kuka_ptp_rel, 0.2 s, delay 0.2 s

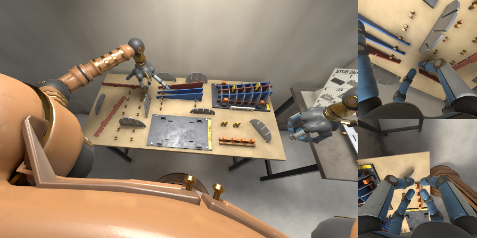R joints 85 66 -91 121 69 -101 -107, 521 -443 218, 0 0 -100, -78 63 0, 29, tips 0 -25 179, 24 0 179, 0 24 179, -24 0 179. L joints 65 64 -92 94 65 -89 28, 669 413 117, 0 -2 -100, -100 2 0, 14, tips 0 16 178, 146 0 158, 0 -17 179, -146 0 158. Torso joints 481. Base. Head 17 62. Camera 98 19 867, 45 14 -88, 29 -96 0

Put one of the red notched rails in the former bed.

R: PTP_REL {A1 -0.01, A2 0.03, A3 0.06, A4 0.02, A5 0.06, A6 -0.04, A7 0.02}
R: GRIP(28.6)
L: PTP_REL {A1 1.24, A2 0.80, A3 1.14, A4 -5.38, A5 0.71, A6 1.21, A7 -3.69}
L: GRIP(14.2)
